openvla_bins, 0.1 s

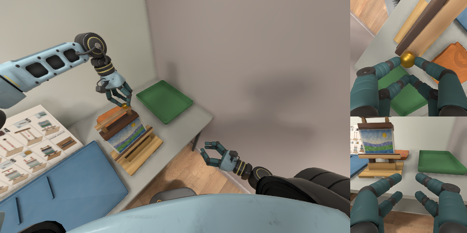R 141 153 545, -78 -35 52, 61 -64 47, 22, tips 19 -19 131, 19 19 131, -19 19 131, -19 -19 131. L -221 -67 517, 18 69 70, -98 9 16, 19, tips 19 16 130, 19 -20 131, -19 -3 130, -19 6 130. Base. Camera 696, 0 -59 -81

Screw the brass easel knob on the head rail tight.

128 128 128 128 128 128 51 128 128 128 128 128 128 128 128 128 128 128 128 132 129 126 136 158 158 9 128 128 128 128 128 128 128 128 128 128 128 128 128 128 128
